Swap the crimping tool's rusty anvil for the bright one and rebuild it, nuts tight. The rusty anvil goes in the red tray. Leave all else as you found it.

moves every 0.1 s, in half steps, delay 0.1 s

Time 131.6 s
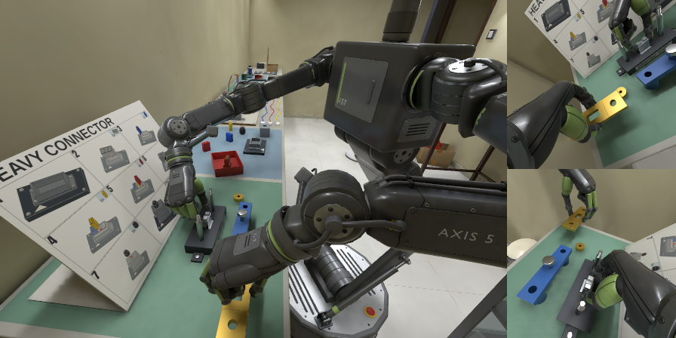C531 R475595353541591496492500400015t515526624i515566626m507545563r490543556l478541551e499543439 L497586304497600499599503490034t515478624i522429625m507429625r490457556l478458551e596532283

Rt500495500i500505500
Rt500495500i500506500m500499505r500500503l500499501
Rt500497500i500504500m500498507r500499504l501498505
Rt500499500m500499508r500499507l500499504
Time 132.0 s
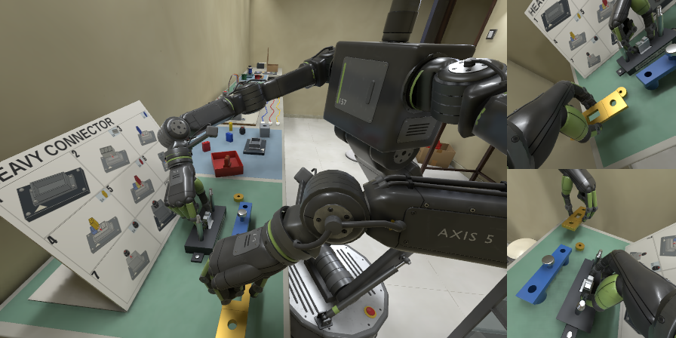C531 R474595353541591496492500400022t515521624i515572626m507544566r490541558l478541552e499543439 L497586304497600499599503490034t515478624i522429625m507429625r490457556l478458551e596532283

Rm500500506l500499503
R500490504r500500504l500500502
R499482503r500500502
R497474504m499500501r500500502l501500502
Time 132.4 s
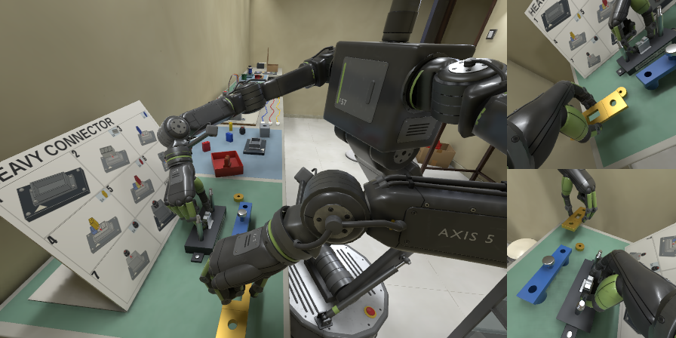C531 R474594353541591496492500400023t515520624i515573626m507543573r490540564l478539556e499543439 L497586304497600499599503490034t515478624i522429625m507429625r490457556l478458551e596532283

R497470504
R497464504m500500501l500500502
R499460503l500500502
R499456503e496476500
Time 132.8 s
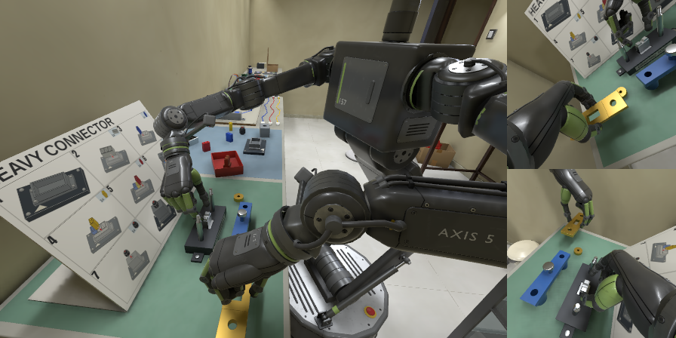C531 R473588353541591496492500400023t515520624i515573626m506543574r490540566l478539559e498540439 L497586304497600499599503490034t515478624i522429625m507429625r490457556l478458551e596532283

R499456503e496474500
R502462503e496478500
R502470503
R502482503 Lt502463486i499518495
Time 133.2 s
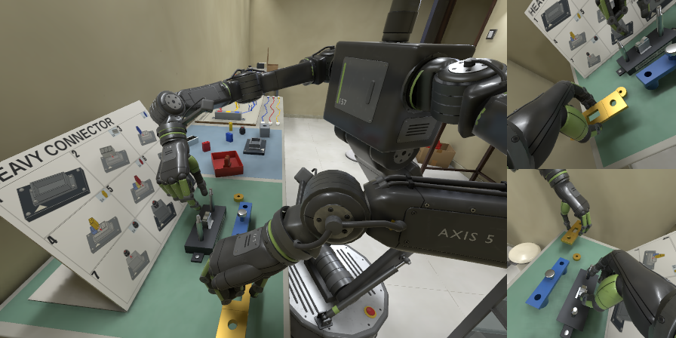C531 R473580353541591496492500400023t515520624i515573626m507543574r490540566l478539560e497535440 L497586304497600499599503490034t515478624i522429625m507429625r490457556l478458551e596532283

hold
hold
hold
R505480509498500505500 L490486531
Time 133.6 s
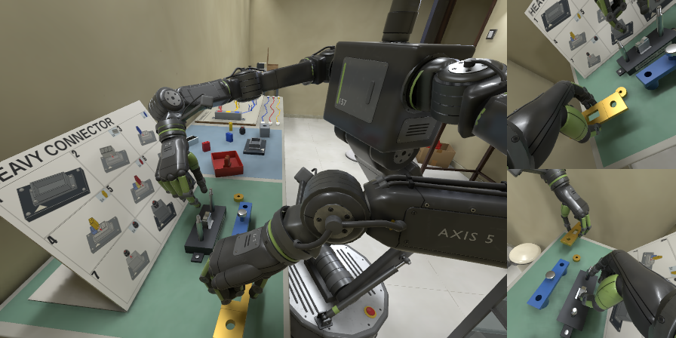C531 R473579353541591496492500400023t515520624i515573626m507543574r490540566l478539560e497534441 L497586304497600499599503490034t513478624i523429625m507429625r490457556l478458551e596532283

R503464517498502513500t500495500i500505500 L477478561
R499464544498502524500t500493500i500507500 L469470579
R501476571498502533500 L467468580t506463486m499519492
R501480591498500538500e485480616 L466466586
